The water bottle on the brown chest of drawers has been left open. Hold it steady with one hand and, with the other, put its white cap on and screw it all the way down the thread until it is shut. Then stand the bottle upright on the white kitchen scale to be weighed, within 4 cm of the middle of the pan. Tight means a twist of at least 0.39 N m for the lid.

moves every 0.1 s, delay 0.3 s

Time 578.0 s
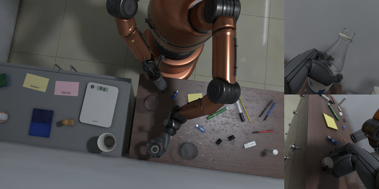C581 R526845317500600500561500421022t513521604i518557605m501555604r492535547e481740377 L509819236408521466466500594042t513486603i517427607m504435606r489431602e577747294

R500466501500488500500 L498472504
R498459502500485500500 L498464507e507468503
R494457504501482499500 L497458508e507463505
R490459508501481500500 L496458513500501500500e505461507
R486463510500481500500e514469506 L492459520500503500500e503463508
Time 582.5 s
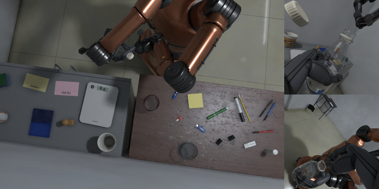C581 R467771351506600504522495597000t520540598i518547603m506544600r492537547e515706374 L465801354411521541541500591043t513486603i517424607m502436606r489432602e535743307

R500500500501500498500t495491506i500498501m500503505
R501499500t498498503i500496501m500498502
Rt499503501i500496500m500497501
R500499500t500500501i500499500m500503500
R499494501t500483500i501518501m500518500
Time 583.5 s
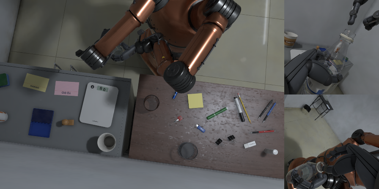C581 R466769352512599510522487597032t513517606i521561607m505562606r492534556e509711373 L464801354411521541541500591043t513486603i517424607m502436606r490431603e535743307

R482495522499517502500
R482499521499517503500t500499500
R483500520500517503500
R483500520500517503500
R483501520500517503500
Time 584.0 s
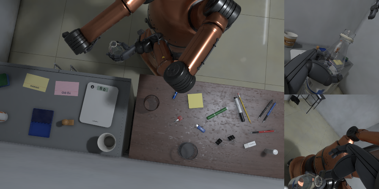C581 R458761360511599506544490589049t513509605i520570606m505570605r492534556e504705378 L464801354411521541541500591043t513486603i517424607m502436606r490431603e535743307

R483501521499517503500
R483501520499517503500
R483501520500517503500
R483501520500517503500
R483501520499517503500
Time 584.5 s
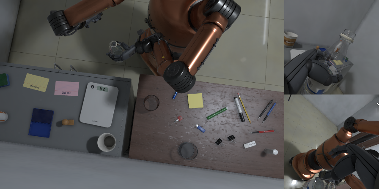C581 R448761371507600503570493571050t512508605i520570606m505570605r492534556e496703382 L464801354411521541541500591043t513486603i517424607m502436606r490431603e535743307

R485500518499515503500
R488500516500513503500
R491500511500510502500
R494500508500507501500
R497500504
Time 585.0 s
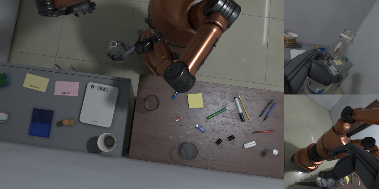C581 R439762381502600500589498546050t512508605i520570606m505570605r492534556e488703387 L464801354411521541541500591043t513486603i517424607m502436606r490431603e535743307

hold
hold
L501499493500499500500
L502498484500497500500
L503498474500495500500
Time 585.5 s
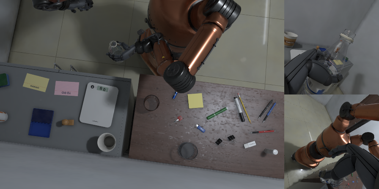C581 R437762384500600500592500538050t512508605i520570606m505570605r492534556e485703389 L464801354411521541541500591043t513486603i517424607m502436606r490431603e535743307

L504498465500494500500
L504498457500493500500e522489489
L504497453499492500500e523490490
L504497451499491499500
L505497451500491499500t502466490m502517494r500504500
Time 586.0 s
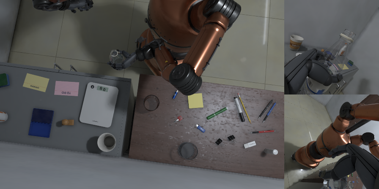C581 R437762384500600500592500538050t512508605i520570606m505570605r492534556e485703389 L466801341408521534534500594043t513486603i517424607m502436606r490431603e540740304

L505497451500491500500
L507498451500492500500e520491494
L509499451500491500500e520494494
L511499453500491500500r500506499e517495496
L513499454500491500500e515495497
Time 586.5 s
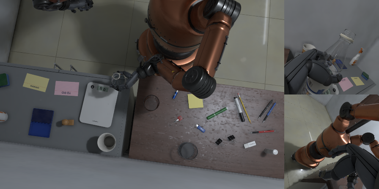C581 R437762384500600500592500538050t512508605i520570606m505570605r492534556e485703389 L468800314404521519519500598043t512485603i517424607m504436606r489431603e551733300

L515500453500491500500e515496497
L518502454500491499500t504466490r500504500e515498497
L521503456499490499500e515500497
L523503457500490500500e515501497
L525503459500491500500r500506499e516502497
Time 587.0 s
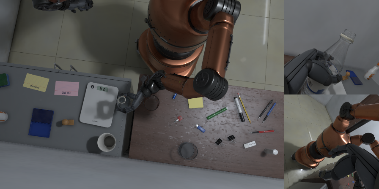C581 R437762384500600500592500538050t512508605i520570606m505570605r492534556e485703389 L475800287402521503503500600043t512485603i518424607m504436606r489431603e561731297

L527504460500491500500
L529505461500490500500
L530505462500490500500t504466490r500504500
L530505463500491499500
L529506464499491499500e514507498
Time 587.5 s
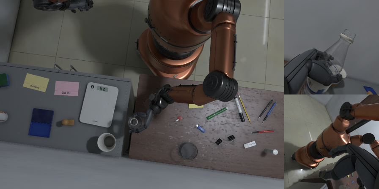C581 R437762384500600500592500538050t512508605i520570606m505570605r492534556e485703389 L488803264403521485485500599043t512485603i518424607m504436606r489431603e570731296

L527507465499492500500
L522509472500494500500
L517511479500495500500
L513516485
L510518488
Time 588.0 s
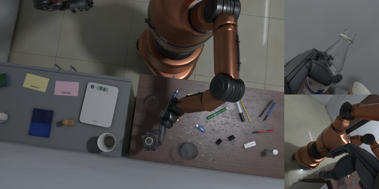C581 R437762384500600500592500538050t512508605i520570606m505570605r492534556e485703389 L504807243407521470469501595043t512485603i518424607m504436606r489431603e577735295

L507516492
L504513495
L502510498
L501507500
L500506500
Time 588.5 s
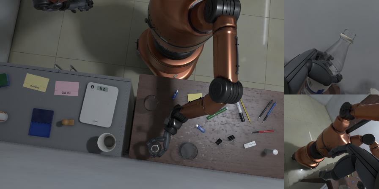C581 R437762384500600500592500538050t512508605i520570606m505570605r492534556e485703389 L510816236408521467466501594043t512485603i518424607m504436606r489431603e578742294

L500506500
hold
hold
hold
L499503501501500500500t503474494i499510501m500513497r500503500
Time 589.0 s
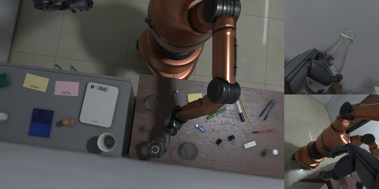C581 R437762384500600500592500539050t512508605i520570606m505570605r492534556e485703389 L510819236408520466466501594043t513485603i518424607m504436606r489431603e577747294

Lt501491499i500503500m500504499r500501500
Lt500501500i500499500m500499500r500499500
Lt499503500i500497500m500497500r500497500
Lt499504500i500497500m500496499r500495500
Lt499519501i499493499m500478499r500484499
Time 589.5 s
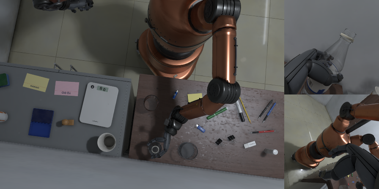C581 R437762384500600500592500538050t512508605i520570606m505570605r492534556e485703389 L510819236408521466466501594045t514487603i518423607m504435606r489431603e577747294

Lt499523498i499492498m500474498r500483499
L500501501t499523495i499492497m499481499
Lt499511497i499494497m499493499r500493499
Lt500501500i500496498
Lt500496502m500501500
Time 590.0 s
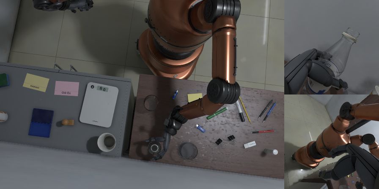C581 R437762384500600500592500538050t512508605i520570606m505570605r492534556e485703389 L510820236408521467466500594081t513508603i518413605m504412605r489415602e577747294

Lt500495502
Li500496498
hold
hold
hold
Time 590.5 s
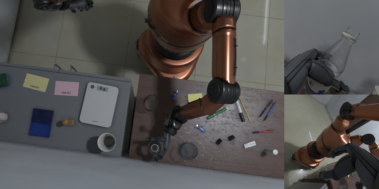C581 R437762384500600500592500538050t512508605i520570606m505570605r492534556e485703389 L510820236408521467466500594081t513512603i517411604m503410605r489410602e577747294

hold
hold
Li501497499
hold
hold
hold
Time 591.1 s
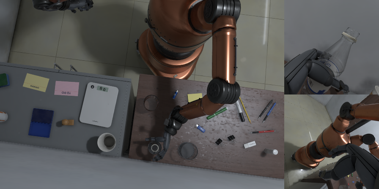C581 R437762384500600500592500538050t512508605i520570606m505570605r492534556e485703389 L510820236408521467466500594081t512510603i517410604m503410605r489410602e577747294

Li500501500
hold
Li500502501
hold
Li500502501
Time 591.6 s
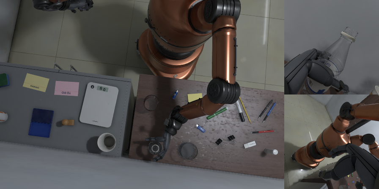C581 R437762384500600500592500538050t512508605i520570606m505570605r492534556e485703389 L510820236408521467466500594081t512510603i518408603m503410605r489410602e577747294

hold
Li500502500
Li500502500
Li500501500
hold
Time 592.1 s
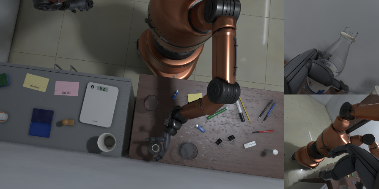C581 R437762384500600500592500538050t512508605i520570606m505570605r492534556e485703389 L510820236408521467466500594081t512511603i518410604m503410605r489410602e577747294

hold
hold
Li500501500
Li500502500
Li500503500
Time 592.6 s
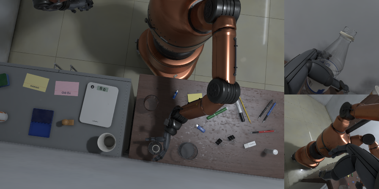C581 R437762384500600500592500538050t512508605i520570606m505570605r492534556e485703389 L510820236408521467466500594081t512510603i518411604m503410605r489410602e577747294

Li499504501
Li499506502
Li499507502
Li500507502
hold
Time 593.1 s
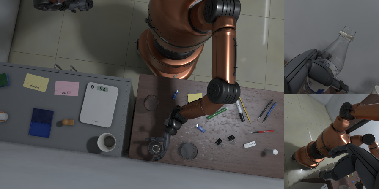C581 R437762384500600500592500538050t512508605i520570606m505570605r492534556e485703389 L510820236408521467466500594081t512510603i518414604m503410605r489410602e577747294

hold
Li500501500
Li500499500
Li500499500
hold
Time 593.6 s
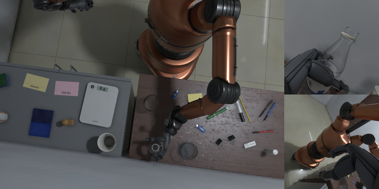C581 R437762384500600500592500538050t512508605i520570606m505570605r492534556e485703389 L510820236408521467466500594081t512511603i517422607m503410605r489410602e577747294

Li500499499
Lt501500500
hold
L501499501i500501501
L506498503t499500500i500502501
